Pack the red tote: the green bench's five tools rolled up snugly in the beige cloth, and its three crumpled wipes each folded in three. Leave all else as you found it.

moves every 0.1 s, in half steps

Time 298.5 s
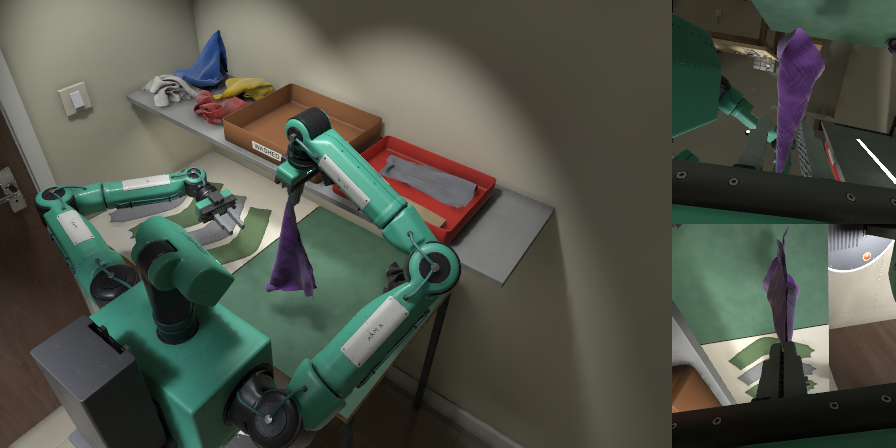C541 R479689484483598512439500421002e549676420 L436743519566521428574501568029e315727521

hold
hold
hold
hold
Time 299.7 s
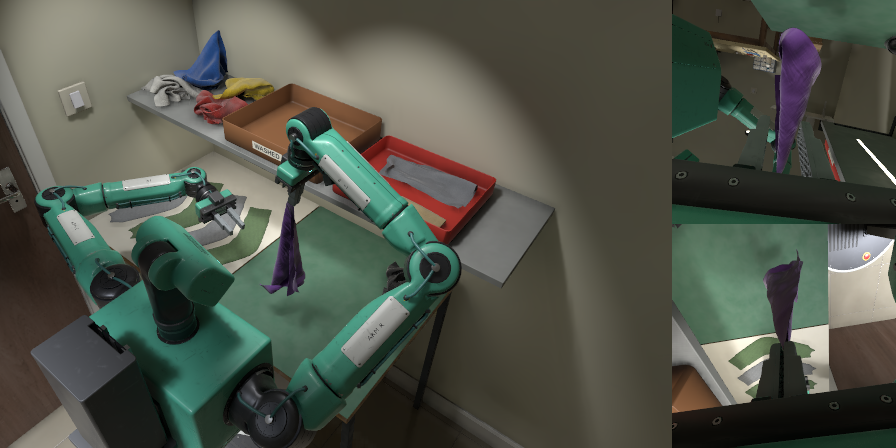C541 R479689484483598512439500421002e549676420 L436743519566521428574501568029e315727521

hold
hold
hold
hold
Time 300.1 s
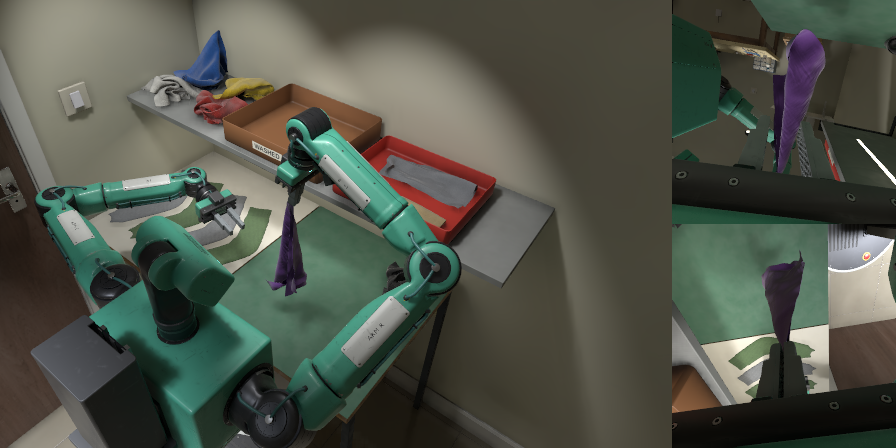C541 R479689484483598512439500421002e549676420 L436743519566521428574501568029e315727521

hold
hold
hold
hold
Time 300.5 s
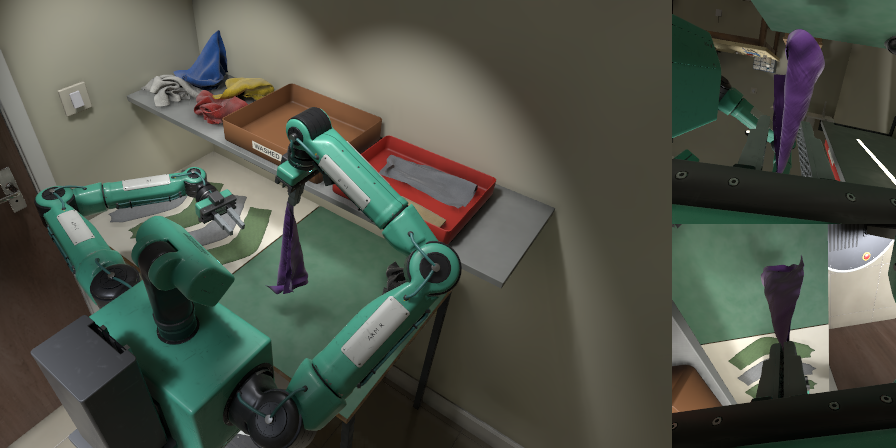C541 R479689484483598512439500421002e549676420 L436743519566521428574501568029e315727521

hold
hold
hold
hold
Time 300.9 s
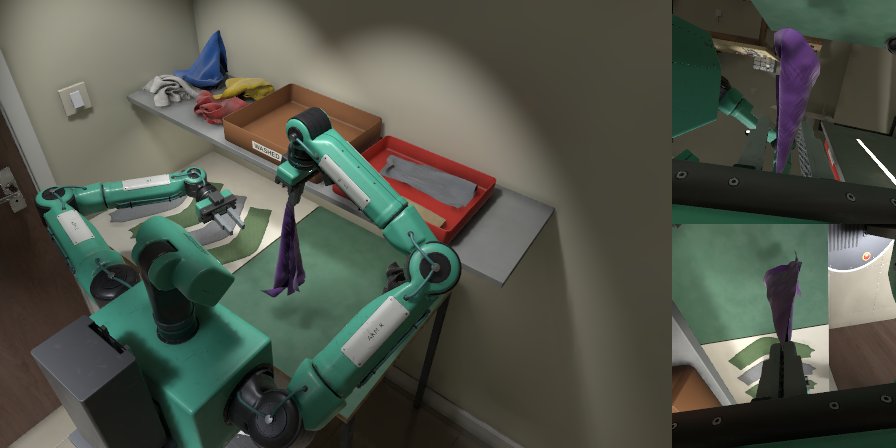C541 R479689484483598512439500421002e549676420 L436743519566521428574501568029e315727521

hold
hold
hold
hold
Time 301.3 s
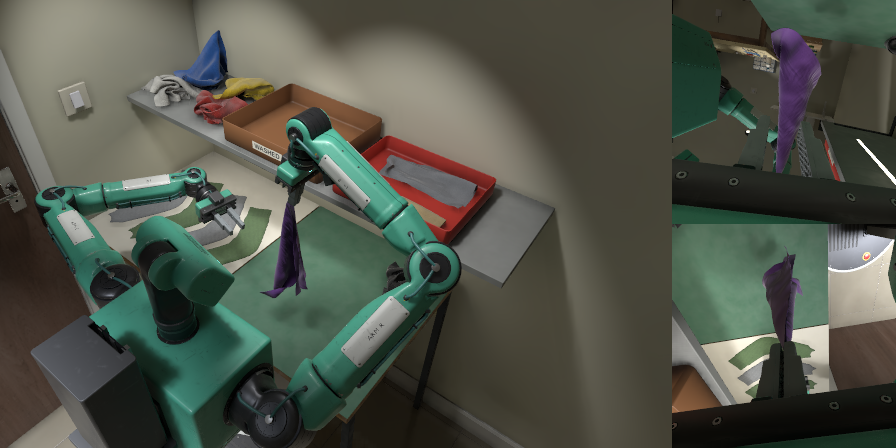C541 R479689484483598512439500421002e549676420 L436743519566521428574501568029e315727521

hold
hold
hold
hold
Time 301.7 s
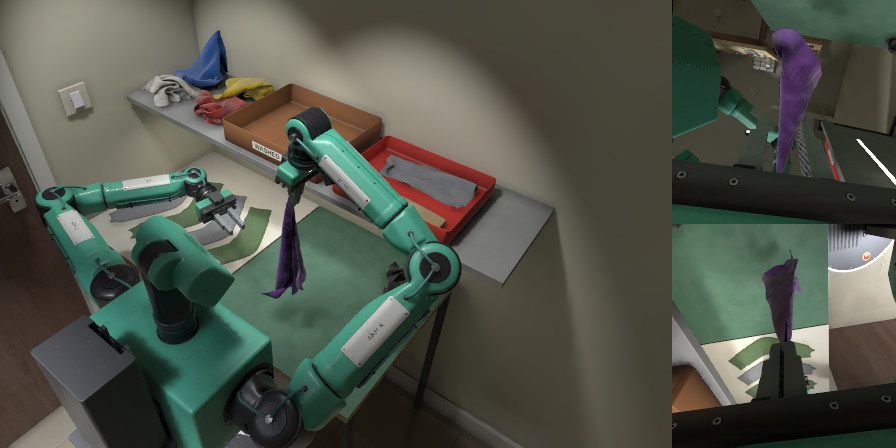C541 R479689484483598512439500421002e549676420 L436743519566521428574501568029e315727521

hold
hold
hold
hold
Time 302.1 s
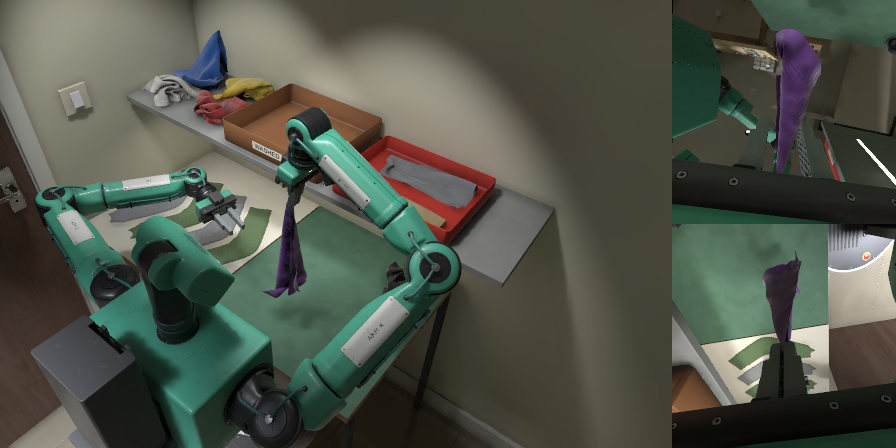C541 R479689484483598512439500421002e549676420 L436743519566521428574501568029e315727521

hold
hold
hold
hold
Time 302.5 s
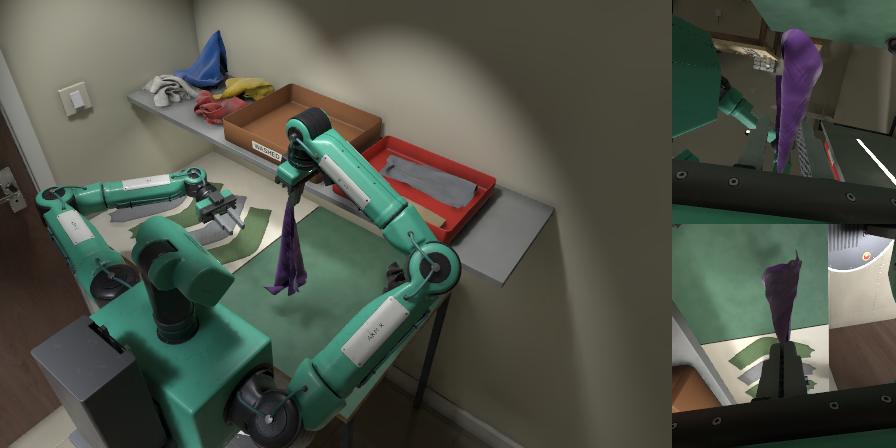C541 R479689484483598512439500421002e549676420 L436743519566521428574501568029e315727521

hold
hold
hold
hold
hold
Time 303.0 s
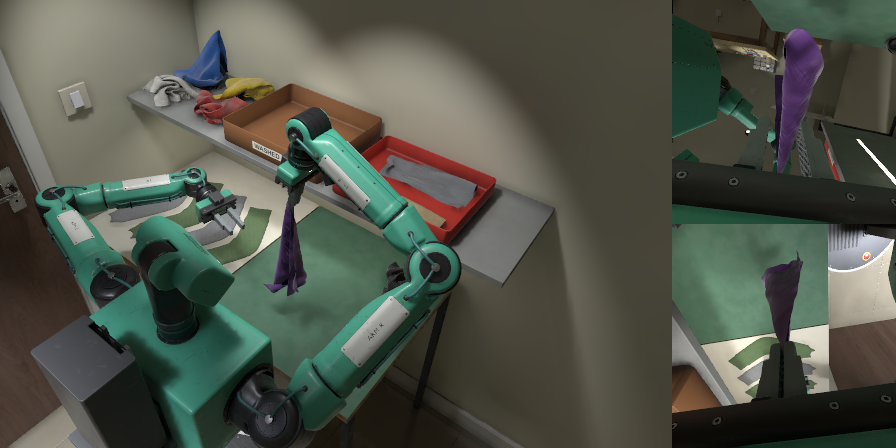C541 R479689484483598512439500421002e549676420 L436743519566521428574501568029e315727521

R501498498500506500500 L503500493500498500500
R501498498500512500500 L506502490
R501498498500516500500 L505502488500498498500
R501498498500518500500 L507502488500498498500
